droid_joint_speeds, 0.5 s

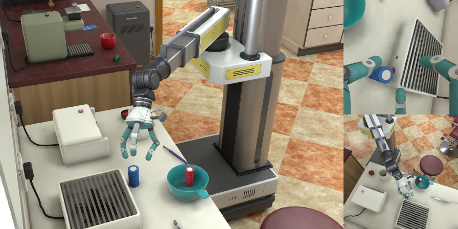R joints -43 93 93 19 -45 34, 602 584 123, 36 65 -67, 92 -13 37, 65, tips 0 -41 146, 35 20 146, -35 20 147. Torso joints 587. Camera 883 1576 929, -32 -78 -54, -93 37 1

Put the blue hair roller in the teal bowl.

[0.03, 0.003, 0.003, 0.04, -0.01, -0.05, 0.54, 0.000, 0.000, 0.000, 0.000, 0.000, 0.000, 0.000, 0.000, 0.000, -0.002]
